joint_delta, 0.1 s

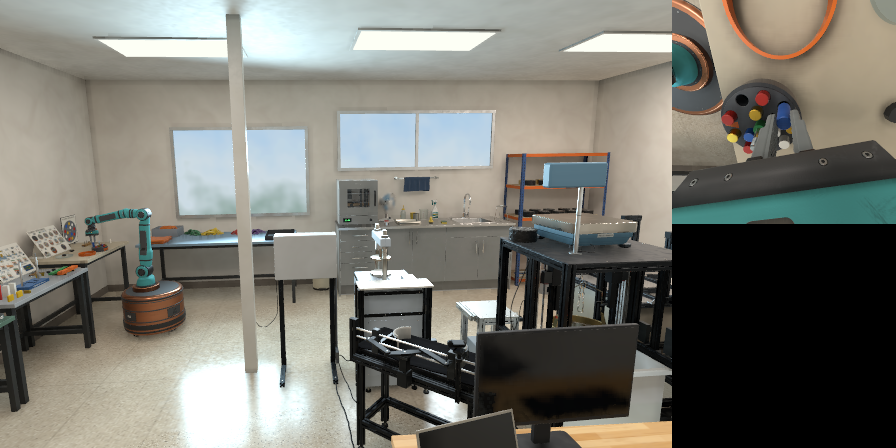R joints 19 -9 110 0 79 72, 535 -162 97, 0 0 -100, 100 -2 0, 19. Base. Camera -508 4426 897, -33 -93 -16, -94 33 -1

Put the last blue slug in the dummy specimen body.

R500500511500488500494
